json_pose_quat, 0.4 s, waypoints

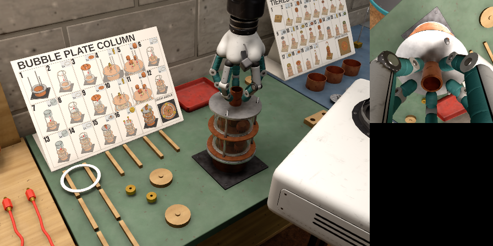R 408 -95 233, 0 0 -100, 96 -28 0, 44, tips 0 -30 146, 29 -9 147, 18 25 147, -18 24 147, -29 -9 146. Base. Camera 38 544 679, 51 -62 -60, -77 -64 0
{"arm": {"position": [0.408, -0.095, 0.233], "rotation": [0.000, -0.801, -0.599, 0.001], "gripper": 0.044, "thumb": [0.000, -0.030, 0.146], "index": [0.029, -0.009, 0.147], "middle": [0.018, 0.025, 0.147], "ring": [-0.018, 0.024, 0.147], "little": [-0.029, -0.009, 0.146]}, "base": [0.000, 0.000, 0.000]}

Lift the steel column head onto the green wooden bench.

{"arm": {"gripper": 0.034, "thumb": [0.000, -0.026, 0.146], "index": [0.024, -0.008, 0.147], "middle": [0.015, 0.020, 0.147], "ring": [-0.015, 0.020, 0.147], "little": [-0.025, -0.008, 0.146]}}
